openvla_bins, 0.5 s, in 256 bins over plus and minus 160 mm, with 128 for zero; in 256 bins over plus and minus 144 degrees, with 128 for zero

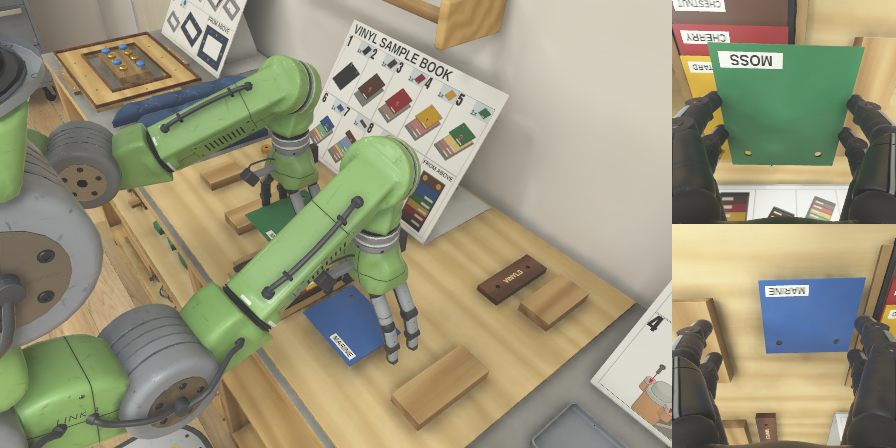R 46 129 734, -1 74 67, -59 -55 59, 126, tips 18 -74 146, 18 74 147, -18 74 147, -18 -74 146. L -75 -13 902, -3 74 67, -59 -55 59, 114, tips 18 65 148, 18 -64 148, -18 -64 148, -18 65 148. Base. Camera 1447, 2 -75 -66

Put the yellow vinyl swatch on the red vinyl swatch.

135 136 119 128 128 128 255 128 128 128 128 128 128 128 128 128 128 128 128 152 154 110 128 128 128 199 128 128 128 128 128 128 128 128 128 128 128 128 128 128 128
